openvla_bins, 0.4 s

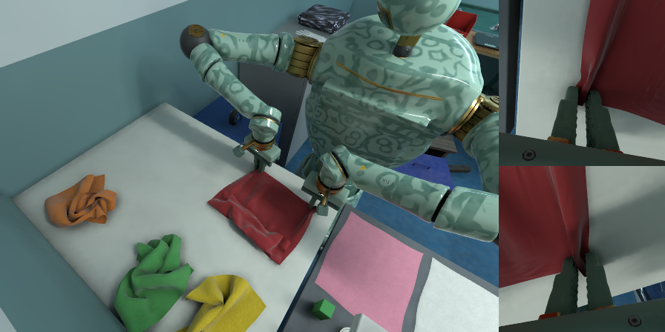R 35 4 769, -3 60 80, -72 -57 40, 10. L 200 124 686, -4 60 80, -81 -48 33, 10. Base. Camera 1405, 4 -61 -79

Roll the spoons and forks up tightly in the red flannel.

131 130 126 128 128 128 17 125 126 129 128 128 128 17 128 128 128
